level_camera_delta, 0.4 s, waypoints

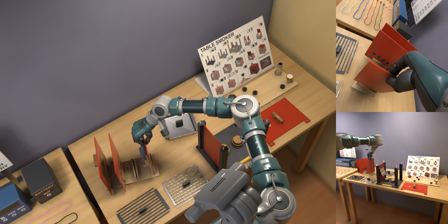R -210 1248 751, -1 100 0, -97 -1 -25, 0, tips 16 38 124, 25 50 126, 6 51 125, -10 40 61, -20 38 54. Base. Camera 1477, -7 81 59, 100 9 0

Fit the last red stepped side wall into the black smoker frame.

R529341507499490503500t505537478i492478488m498482488r500500500l501500500 B500500500
